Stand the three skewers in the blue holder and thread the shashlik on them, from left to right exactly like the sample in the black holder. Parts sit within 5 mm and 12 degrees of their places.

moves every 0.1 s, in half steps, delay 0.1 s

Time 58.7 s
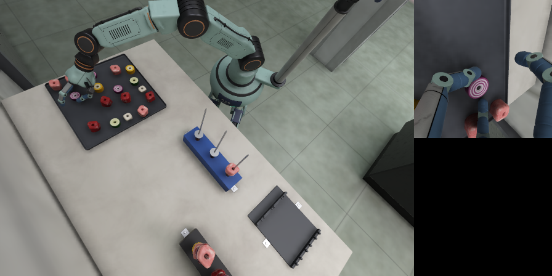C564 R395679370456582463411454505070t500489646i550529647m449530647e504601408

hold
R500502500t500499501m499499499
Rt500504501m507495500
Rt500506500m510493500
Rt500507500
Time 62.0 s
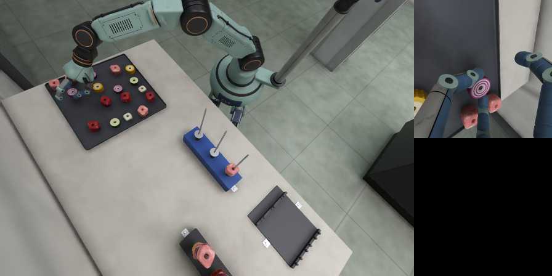C564 R397670369456582463411455505058t500493647i550529647m461523647e508597408

R599440451505498497500
R607446448505496497500
R609450447506496494500
R609450447506498494500
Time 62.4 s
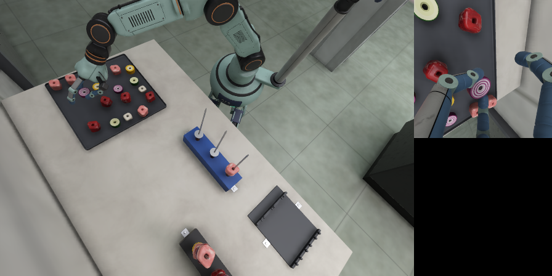C564 R418656359458584465410456501058t500493647i550529647m461523647e525582405

R608448445506498494500
R609448447504496495500
R607450448504496495500
R609448447507496496500
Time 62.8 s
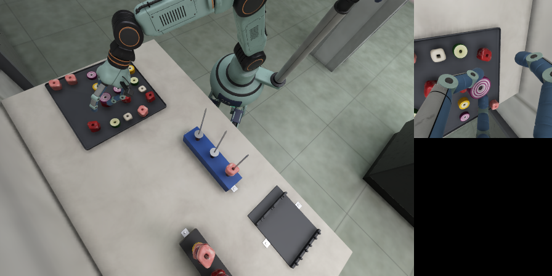C564 R441645347461586467409459498058t500493647i550529647m461523647e543573404

R606448446507498496500
R604448447504498495500
R606448446504496495500
R606450446506496494500
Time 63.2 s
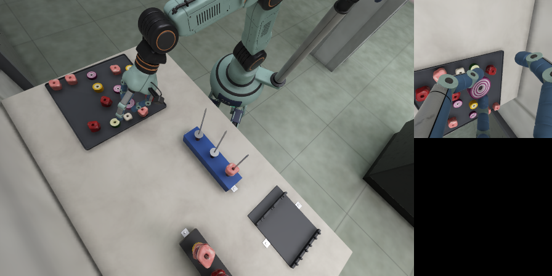C564 R465634336464588470408461495058t500493647i550529647m461523647e557567407

R606450446506496494500
R606448446504496495500
R606448446504498495500
R608448445504498495500
